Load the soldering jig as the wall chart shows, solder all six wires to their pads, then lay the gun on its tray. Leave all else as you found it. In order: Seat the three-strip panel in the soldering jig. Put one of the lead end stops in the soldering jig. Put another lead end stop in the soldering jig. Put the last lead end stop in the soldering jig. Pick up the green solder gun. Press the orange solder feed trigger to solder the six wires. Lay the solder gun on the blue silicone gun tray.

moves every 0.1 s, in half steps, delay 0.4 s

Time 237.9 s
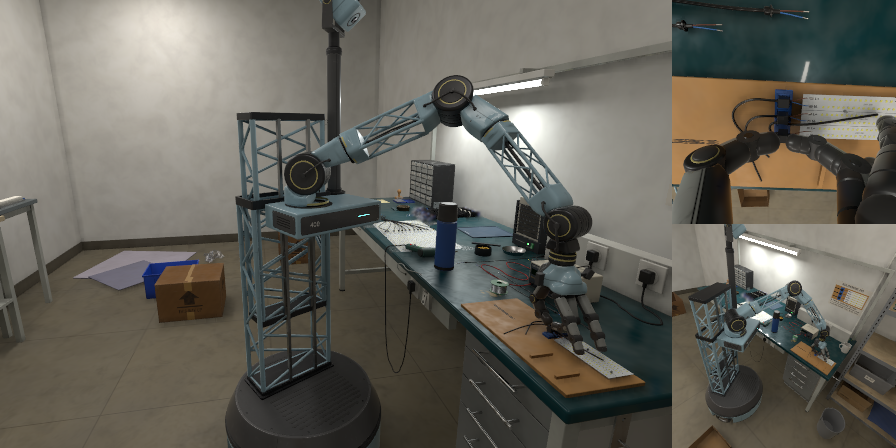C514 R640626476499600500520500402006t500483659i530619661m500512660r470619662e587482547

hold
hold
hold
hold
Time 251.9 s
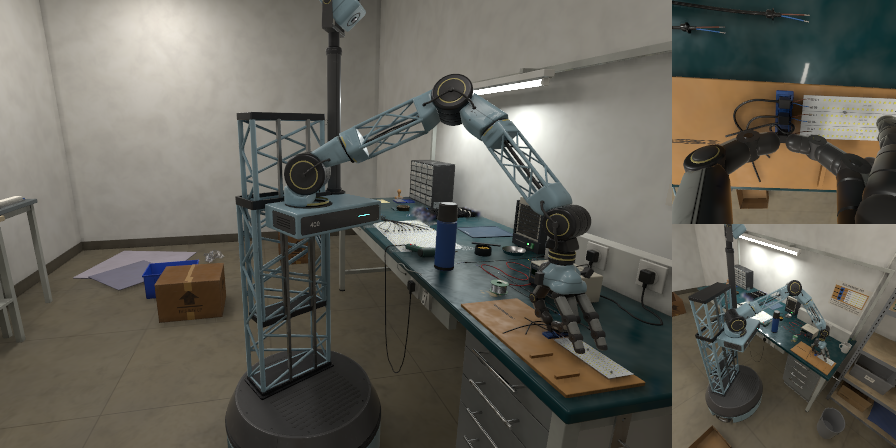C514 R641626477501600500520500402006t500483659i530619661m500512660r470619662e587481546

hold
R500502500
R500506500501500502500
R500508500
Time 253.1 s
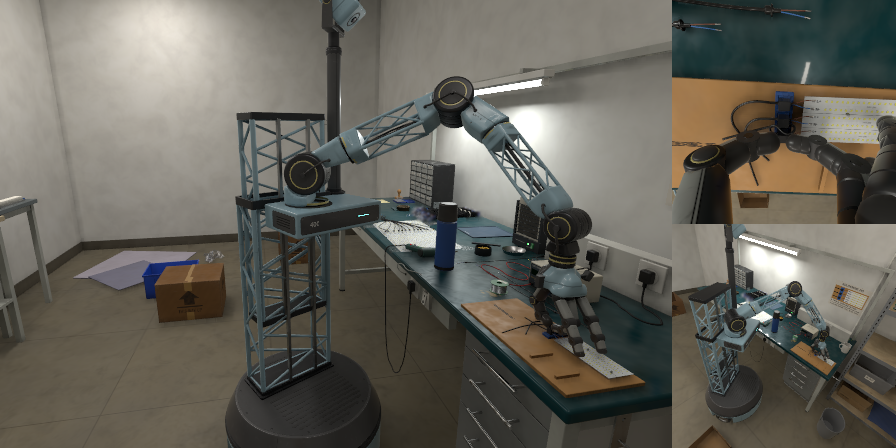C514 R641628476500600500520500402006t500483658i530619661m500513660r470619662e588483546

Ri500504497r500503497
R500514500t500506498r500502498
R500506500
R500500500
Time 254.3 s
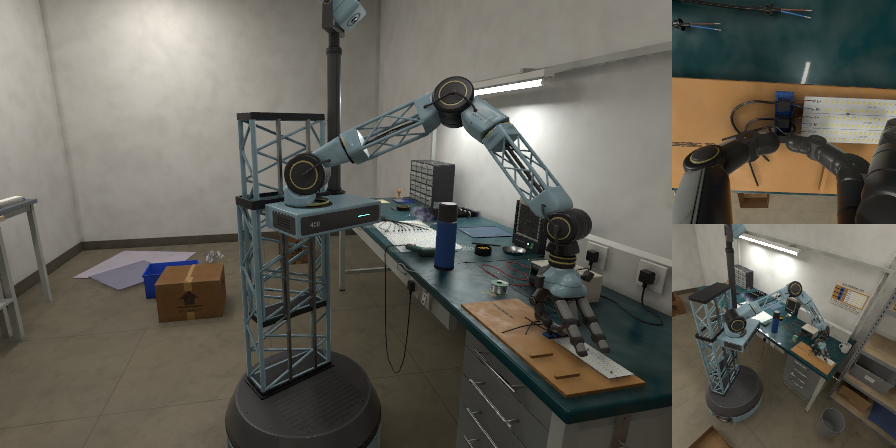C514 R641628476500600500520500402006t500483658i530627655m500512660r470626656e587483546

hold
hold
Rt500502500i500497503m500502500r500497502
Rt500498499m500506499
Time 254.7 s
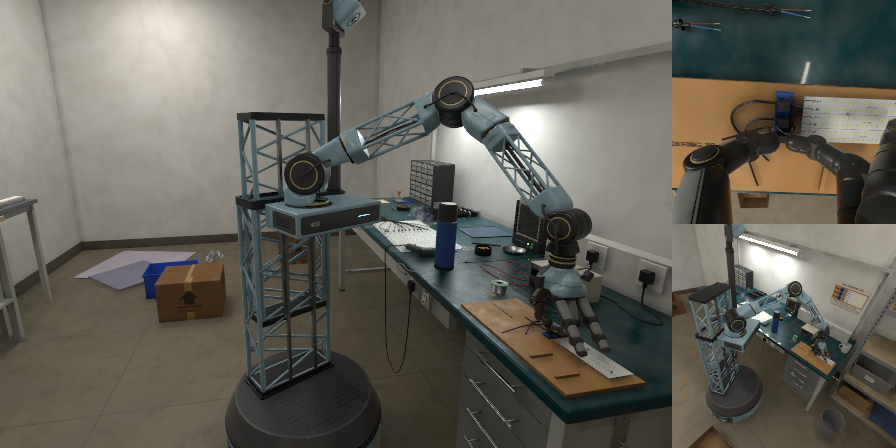C514 R641628476500600500520500402006t500482658i530627654m500512660r470627655e587483546

Rt500494499m500511499r500499501
Rt500491499m500511500r500504496
Rt500494500m500506501r500505496
hold
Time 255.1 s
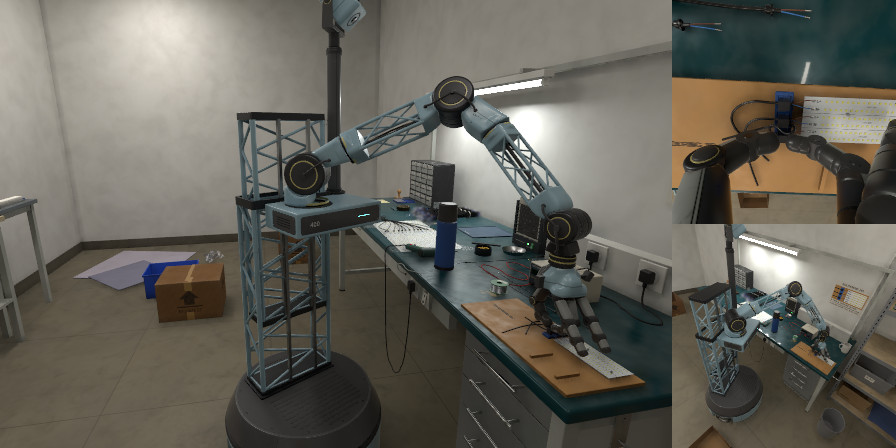C514 R641627477500600500520500402007t500483658i530626656m500513660r470623659e587482546

Rr500501498
Rr500499500
Rr500500501
R500488500r500501500
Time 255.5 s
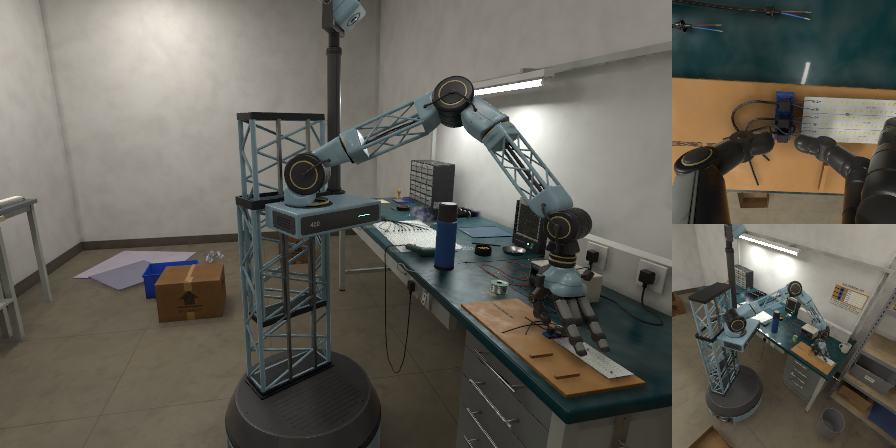C514 R641627477500600500520500402024t500476658i530625657m500523660r470625657e587482546

R500472500
R500452500e489474514
R500438500e486466517
R500442500e486468515
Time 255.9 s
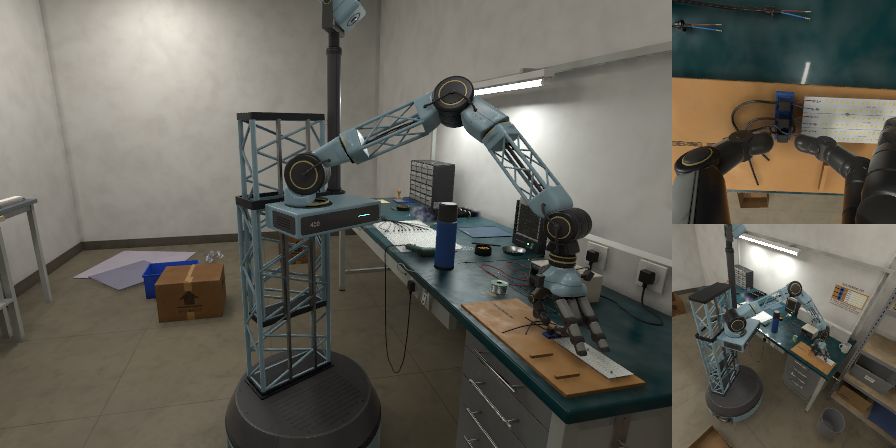C514 R641627477500600500520500402025t500475658i530625657m500523660r470625656e587482546

R499456498e488478508
R500478500e493490504
Re499498502
R500498500
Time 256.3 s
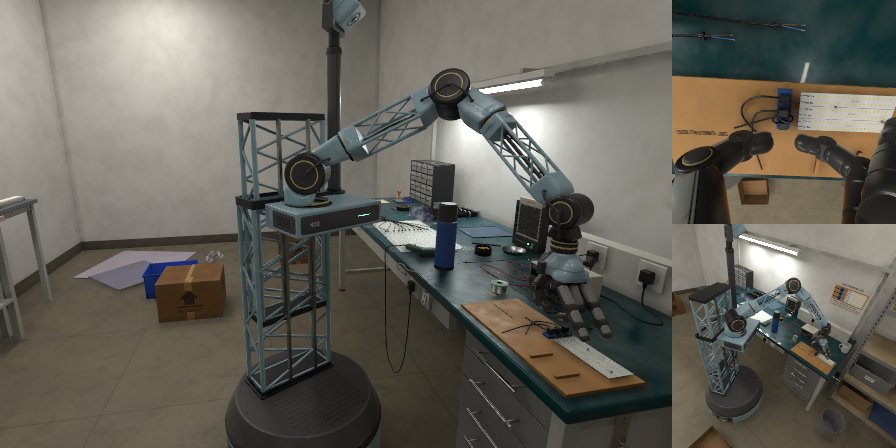C514 R641615477500600500520500402025t500475658i530625657m500523660r470625657e584475549

hold
hold
hold
hold
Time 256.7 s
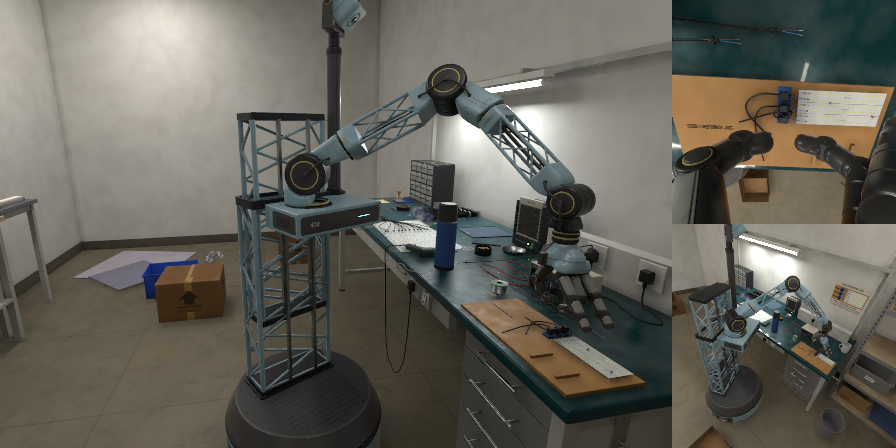C514 R641612477500600500520500402025t500475658i530625657m500523660r470625657e583474549

hold
hold
hold
Rt500496505i500497502m500504504
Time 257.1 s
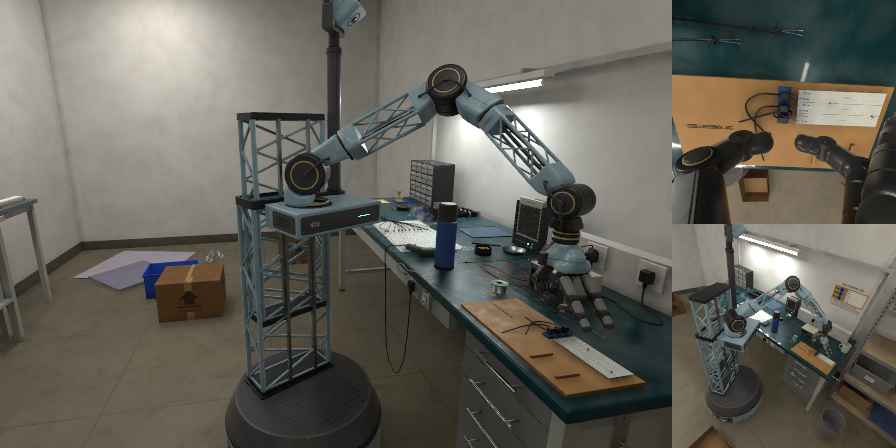C514 R641612477500600500520500402025t500475658i530625657m500523660r470625657e583474549

Rt500479516i500488509m500521515
Rt500454521i500478515m500546520
Rt500444514i500472517m500553513
Rt500455504i500477513m500544503
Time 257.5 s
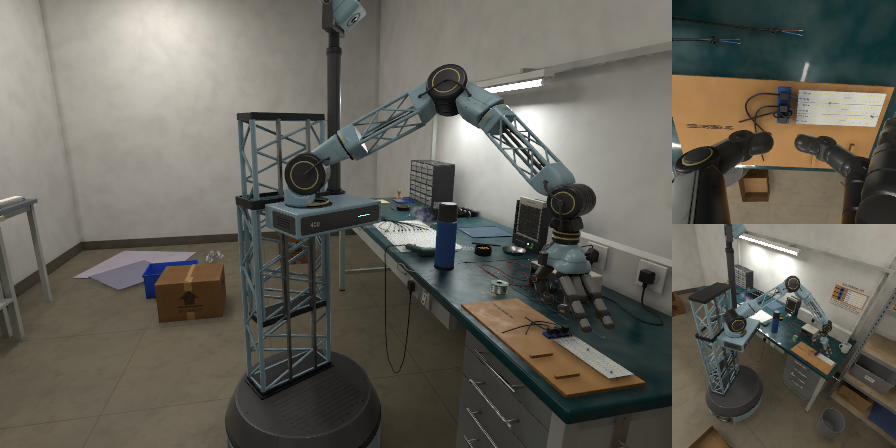C514 R641612477500600500520500402026t500474659i530624658m500524661r470625657e583474549

Rt500471497
Rt500486496m500512497
Rm500504499
Ri500499500m500502499
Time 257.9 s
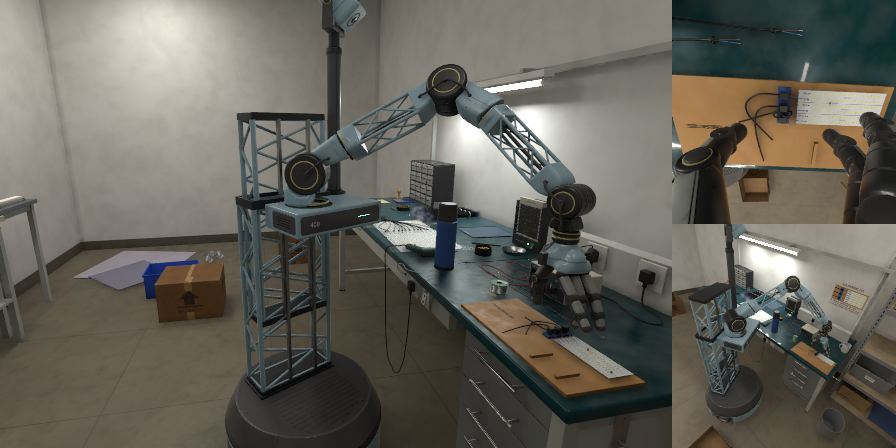C514 R641612477500600500520500402134t500421680i530596676m500579681r470625657e583474549

hold
hold
Rt500499500
hold
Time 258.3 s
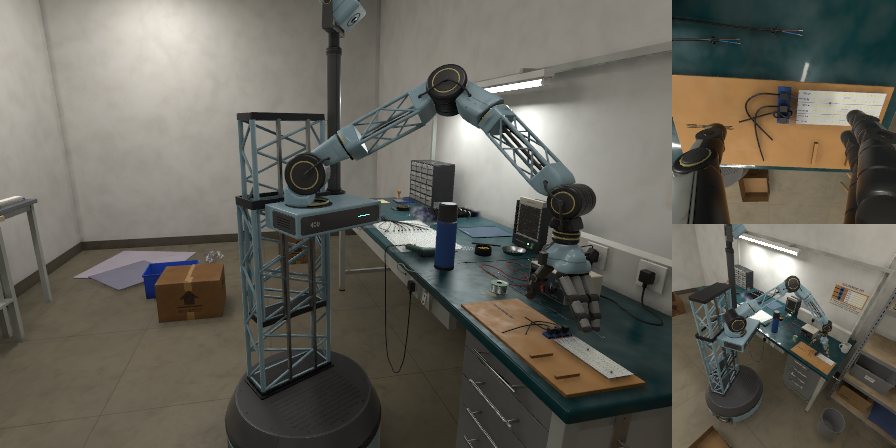C514 R641612477500600500520500402152t500409676i530591678m500590678r470625657e583474549

hold
hold
hold
hold
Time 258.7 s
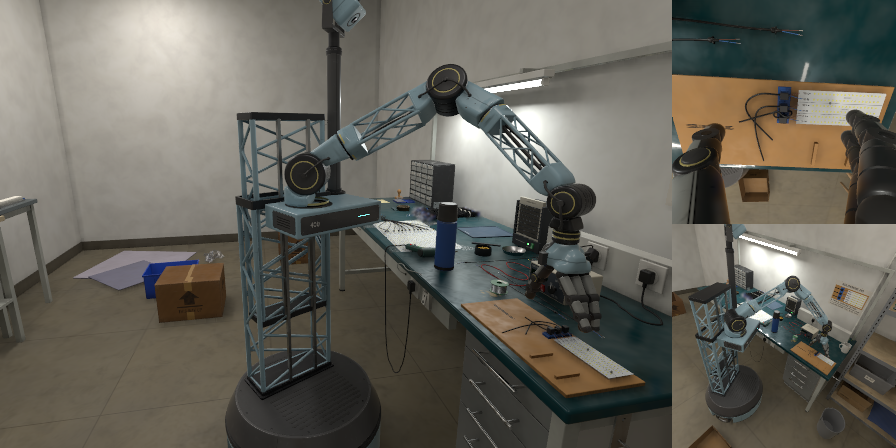C514 R641612477500600500520500402152t500407676i530590678m500590678r470625657e583474549

hold
hold
hold
hold
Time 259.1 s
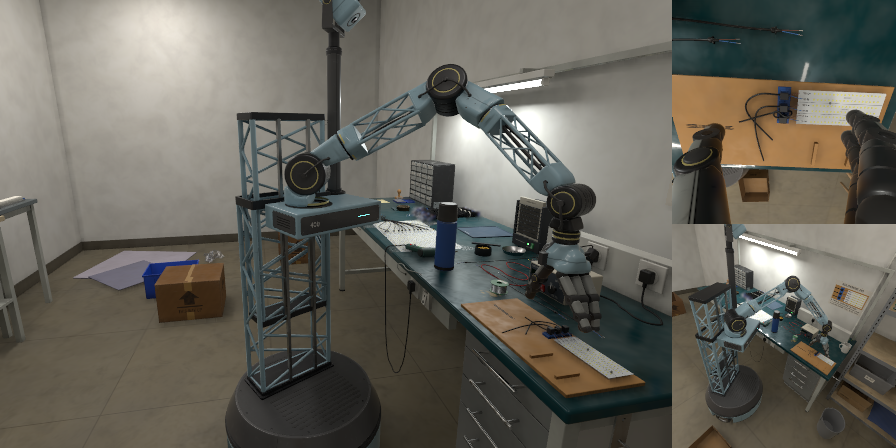C514 R641612477500600500520500402152t500407676i530590678m500590678r470625657e583474549

hold
hold
hold
hold
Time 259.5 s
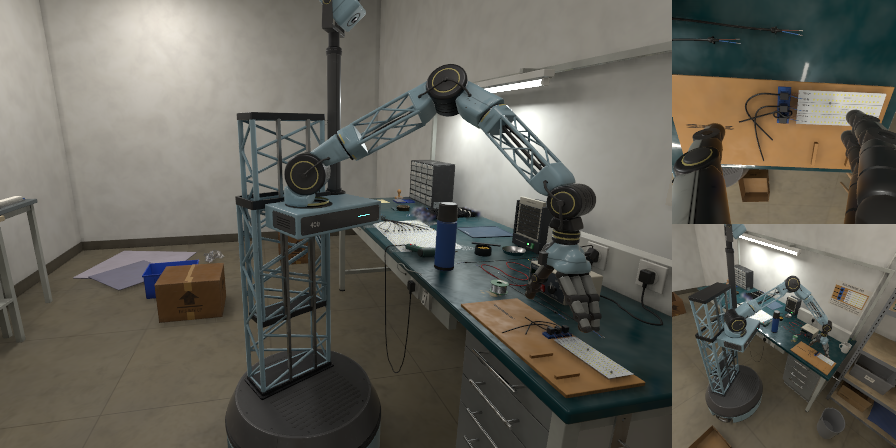C514 R641612477500600500520500402152t500407676i530590678m500590678r470625657e583474549

hold
hold
hold
hold
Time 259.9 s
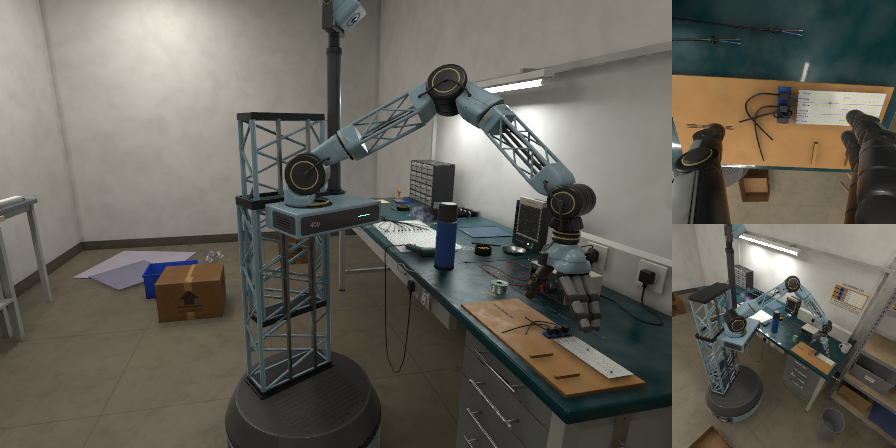C514 R641612477500600500520500402152t500407676i530590678m500590678r470625657e583474549

hold
hold
hold
hold
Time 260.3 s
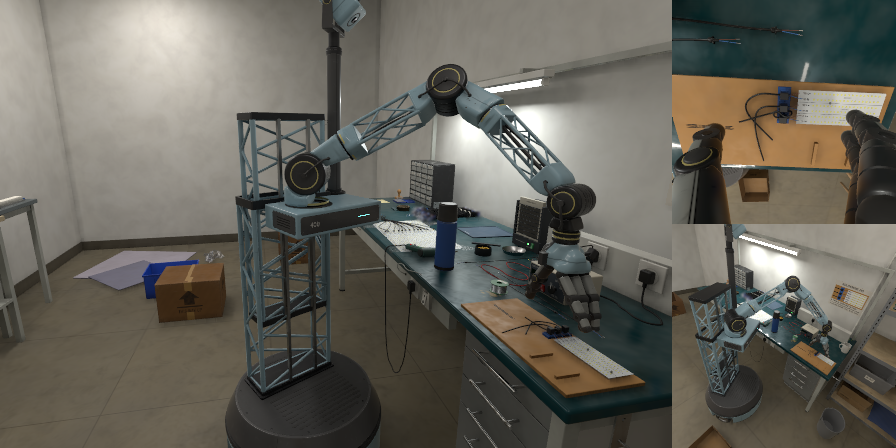C514 R641612477500600500520500402152t500407676i530590678m500590678r470625657e583474549

hold
hold
hold
hold
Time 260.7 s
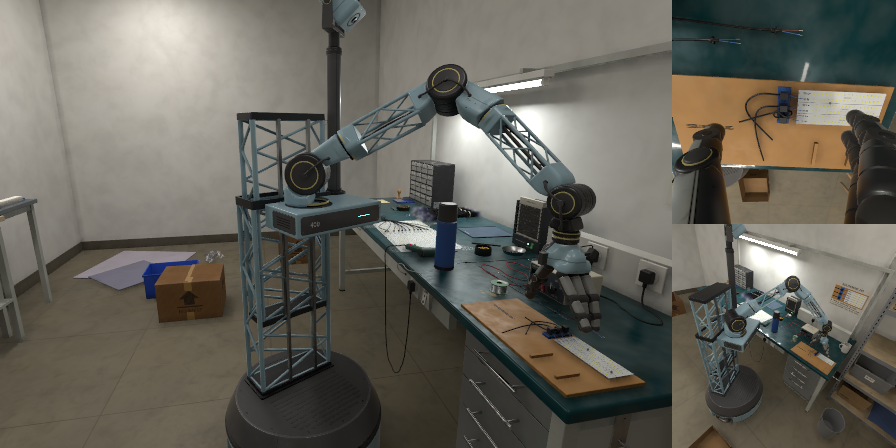C514 R641612477500600500520500402152t500407676i530590678m500590678r470625657e583474549

hold
hold
hold
hold
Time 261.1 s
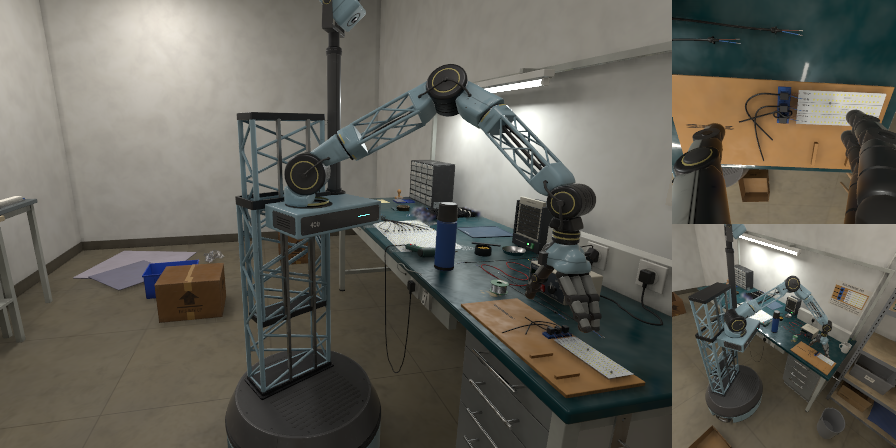C514 R641612477500600500520500402152t500407676i530590678m500590678r470625657e583474549

hold
hold
hold
hold
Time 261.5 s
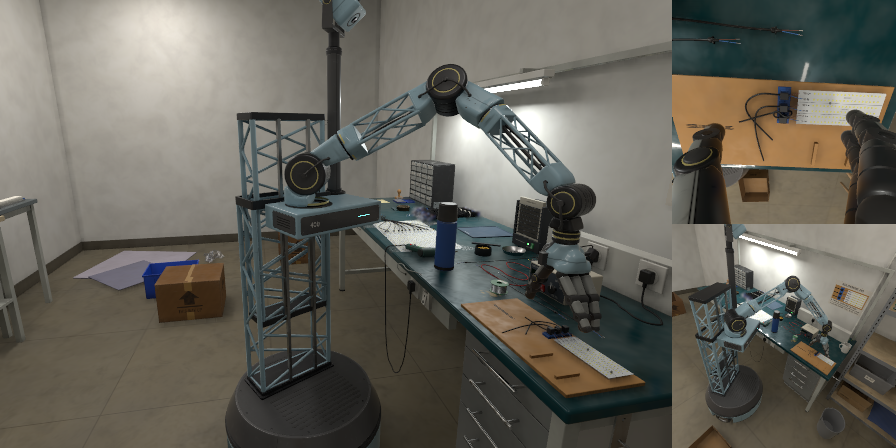C514 R641612477500600500520500402152t500407676i530590678m500590678r470625657e583474549

hold
hold
hold
hold
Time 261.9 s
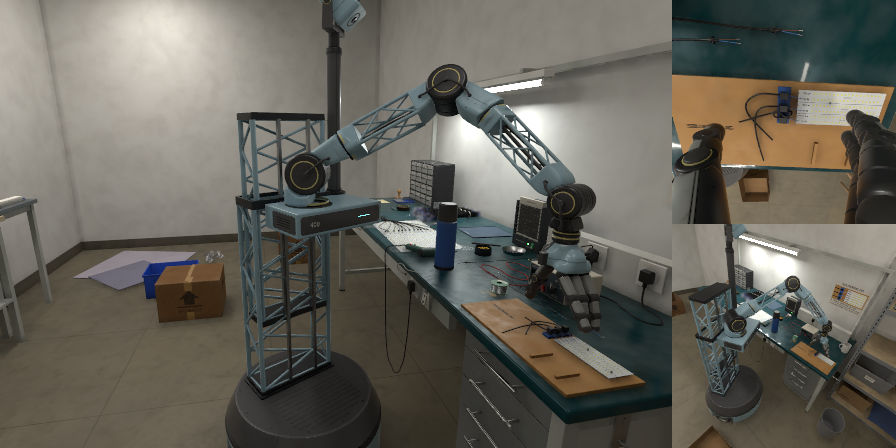C514 R641612477500600500520500402152t500407676i530590678m500590678r470625657e583474549

hold
hold
hold
hold
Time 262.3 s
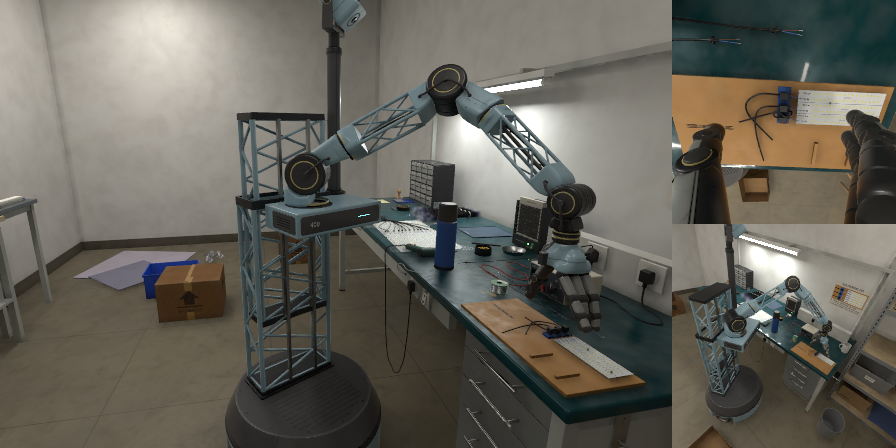C514 R641612477500600500520500402152t500407676i530590678m500590678r470625657e583474549

hold
hold
hold
hold
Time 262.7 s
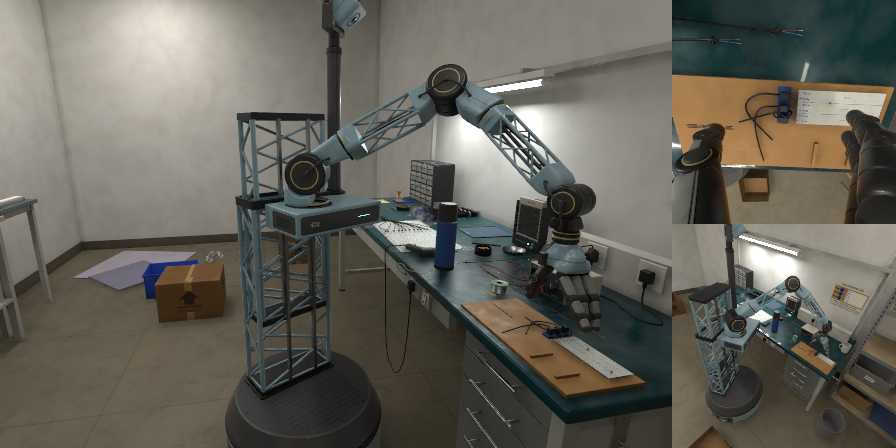C514 R641612477500600500520500402152t500407676i530590678m500590678r470625657e583474549

hold
hold
hold
hold
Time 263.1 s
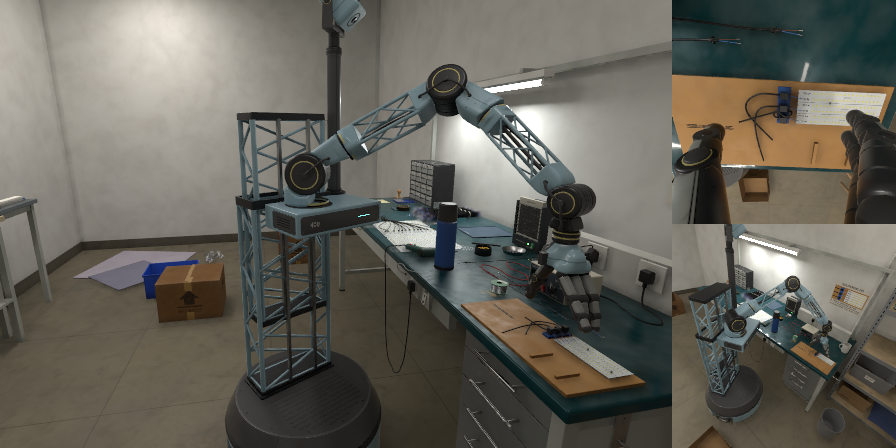C514 R641612477500600500520500402152t500407676i530590678m500590678r470625657e583474549

hold
hold
hold
hold
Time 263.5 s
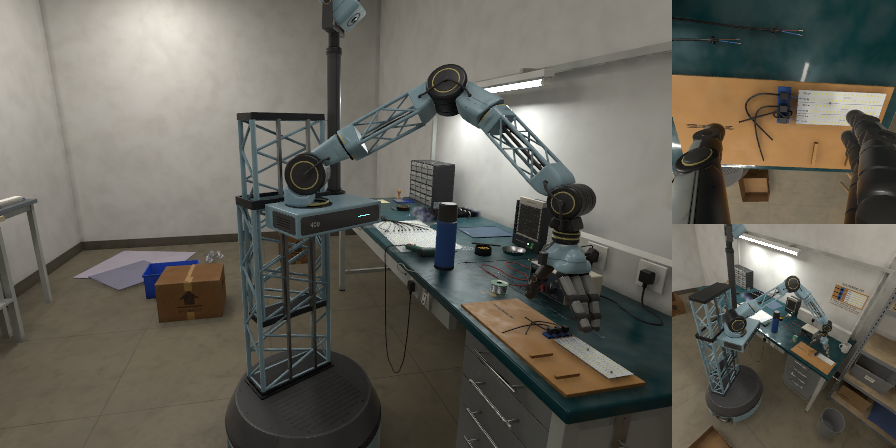C514 R641612477500600500520500402152t500407676i530590678m500590678r470625657e583474549

hold
hold
hold
hold
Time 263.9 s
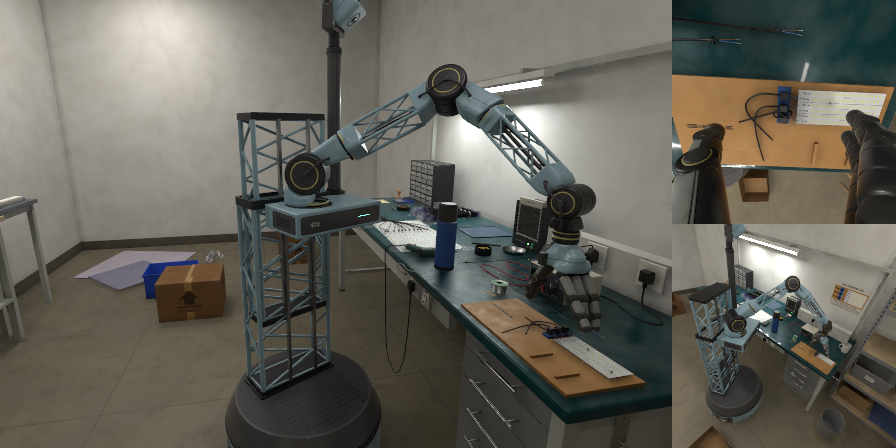C514 R641612477500600500520500402152t500407676i530590678m500590678r470625657e583474549

hold
hold
hold
hold
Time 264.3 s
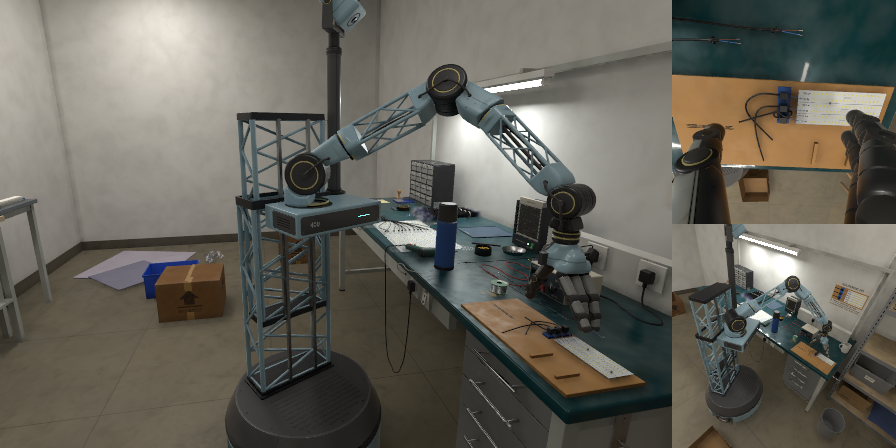C514 R641612477500600500520500402152t500407676i530590678m500590678r470625657e583474549

hold
hold
hold
hold
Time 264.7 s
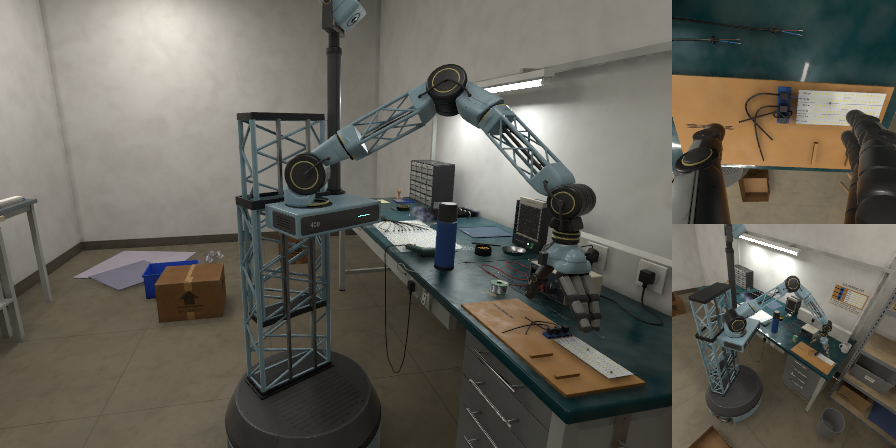C514 R641612477500600500520500402152t500407676i530590678m500590678r470625657e583474549

hold
hold
hold
hold
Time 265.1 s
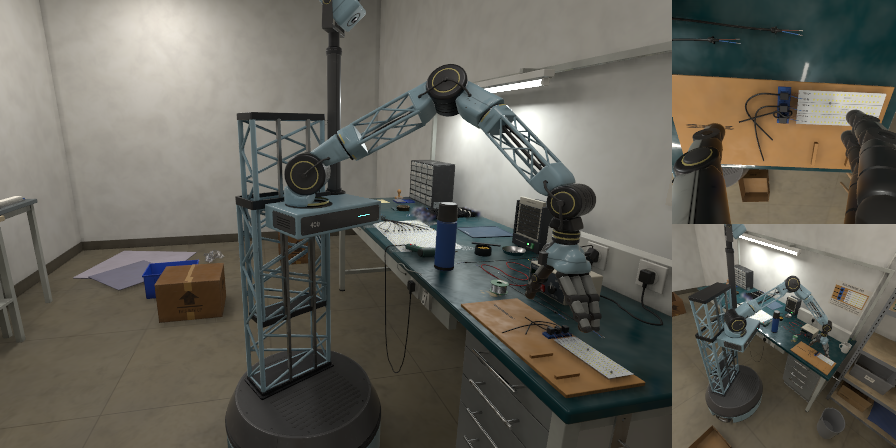C514 R641612477500600500520500402152t500407676i530590678m500590678r470625657e583474549

hold
hold
hold
hold
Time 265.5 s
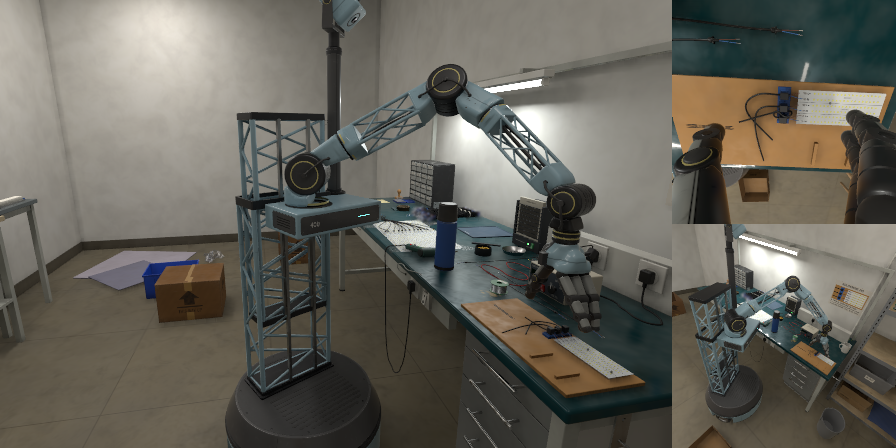C514 R641612477500600500520500402152t500407676i530590678m500590678r470625657e583474549

hold
hold
hold
hold
